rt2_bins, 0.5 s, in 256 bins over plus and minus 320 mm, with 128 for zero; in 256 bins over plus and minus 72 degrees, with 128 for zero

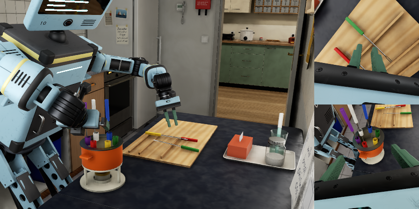R 425 -287 1030, -26 82 -51, 95 30 0, 110. L 516 281 873, 34 -19 -92, -84 -50 -21, 23. Base. Camera 963 -1102 1369, -34 90 -27, 93 36 2

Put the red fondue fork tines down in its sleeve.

0 128 128 128 128 128 128 0 141 153 120 125 144 194 202 128 128 128
